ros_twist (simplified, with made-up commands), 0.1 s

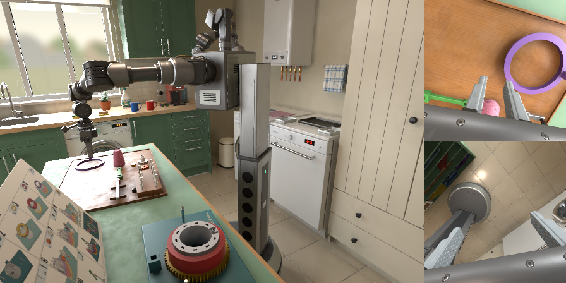R 372 -230 345, 0 0 -100, 50 -87 0, 110. L 506 538 97, 0 0 -100, 80 -60 0, 28. Base. Camera -571 1156 482, 51 -81 -31, -85 -52 -4

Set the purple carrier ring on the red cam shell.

right_twist: {linear: {x: 0.004, y: 0.009, z: -0.003}, angular: {x: 0.00, y: 0.00, z: 0.00}}
right_gripper: {position: 0.110}
left_twist: {linear: {x: -0.009, y: 0.007, z: 0.001}, angular: {x: 0.00, y: 0.00, z: 0.00}}
left_gripper: {position: 0.028}
cmd_vel: {linear: {x: 0.000, y: 0.000}, angular: {z: -0.31}}
